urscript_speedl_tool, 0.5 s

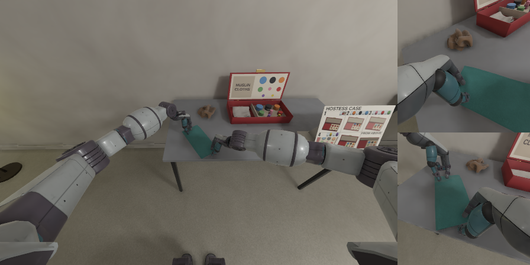R 91 709 484, -38 92 -13, 0 14 99, 13, tips 21 35 153, 23 82 155, 9 54 93. L -71 707 662, 27 92 -29, -30 -21 -93, 14, tips 21 -34 153, 23 -82 155, 9 -55 93. Base. Head 0 48. Camera 733, 0 74 67, 100 0 0

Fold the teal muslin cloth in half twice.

speedl(in_tool([0.041, -0.067, 0.028, -0.01, 0.02, 0.00]), a=5) # right
rq_move(227) # right
set_thumb([0.000, 0.000, 0.000]) # right
set_index([-0.001, 0.001, 0.002]) # right
set_middle([0.000, 0.000, 0.000]) # right
speedl(in_tool([0.046, -0.008, 0.016, -0.03, -0.02, 0.11]), a=5) # left
rq_move(225) # left
set_thumb([0.000, 0.000, 0.000]) # left
set_index([0.000, 0.000, 0.000]) # left
set_middle([0.000, 0.000, 0.000]) # left
set_base([0.000, 0.000, 0.000])
set_head([0.00, 0.00])
